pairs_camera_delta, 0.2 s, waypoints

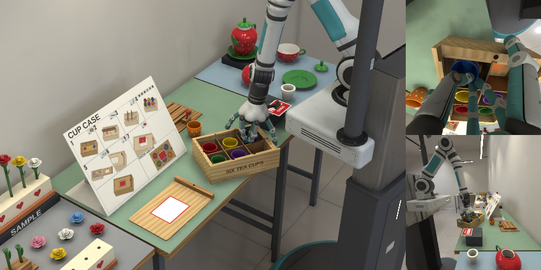R 160 11 2300, -14 85 51, -39 43 -82, 2, tips 0 -11 147, 89 -29 145, 6 6 147, -5 6 149, -90 -29 144. Base. Camera 1435, -1 -81 -59

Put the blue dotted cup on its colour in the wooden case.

position x=+0 y=+0 z=-1 rotation rx=+0.0 ry=+0.0 rz=+0.0 grip=+2 thumb thumb_x=+0 thumb_y=-1 thumb_z=+0 index index_x=+0 index_y=-1 index_z=+0 middle middle_x=+1 middle_y=+0 middle_z=+0 ring ring_x=-1 ring_y=+1 ring_z=-2 little little_x=-1 little_y=+0 little_z=+0 | base forward=+0 left=+0 turn_left=+0.0
